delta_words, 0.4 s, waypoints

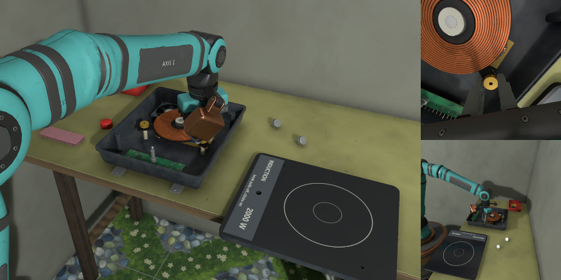R -10 585 805, 0 100 -1, 93 0 38, 22. Base. Camera 639, 1 59 80, 100 -1 0

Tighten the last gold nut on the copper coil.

R right 0 cw 11 close 22 B500500500
